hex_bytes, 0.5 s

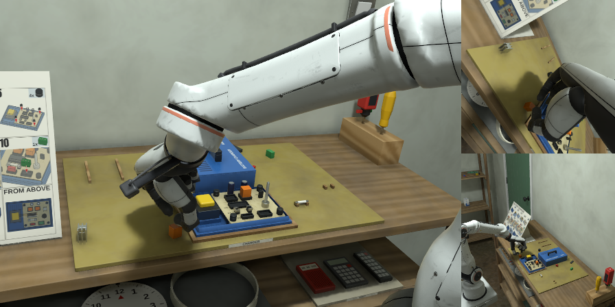R -56 446 692, 27 94 21, -62 1 78, 7, tips 25 46 154, 25 87 156, 9 62 105, -14 57 94, -30 56 85. Base. Camera 1310, 4 41 91, 100 -9 0

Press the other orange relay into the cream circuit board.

8528008848197F8893F32800800800800800800800800800800800800800800800800800800
